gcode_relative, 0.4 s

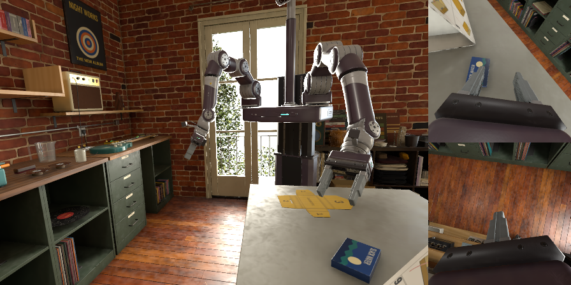R 508 -255 980, 40 -31 -86, -62 -79 0, 0. L 584 414 983, 76 -9 -64, -12 -99 0, 63. Base. Camera 1163 549 1211, -71 -68 -16, -68 73 -4

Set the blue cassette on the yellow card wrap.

T1 G91 G1 X0.5 Y0.6 Z-0.1 A0.0 B0.0 C0.0 S0.1
T2 G91 G1 X13.7 Y50.9 Z-24.7 A0.3 B-0.2 C3.4 S94.0
